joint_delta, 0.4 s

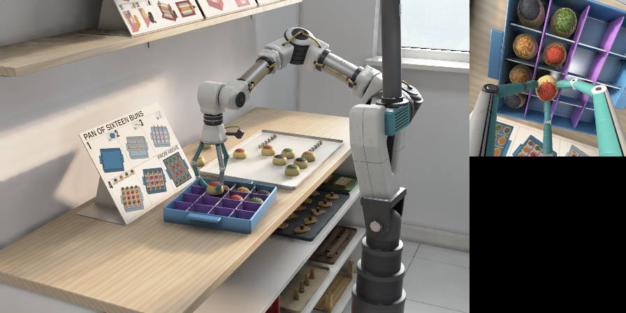R joints 120 1 -108 98 113 -70 1, 504 161 69, 0 0 -100, 2 100 0, 40, tips 0 -28 199, 22 13 199, -23 13 199. Torso joints 287. Base. Camera -609 1709 821, 53 -79 -33, -83 -55 0

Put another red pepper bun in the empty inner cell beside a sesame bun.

R487497490503485512506501t500499500i501501500m499501501 B500500500
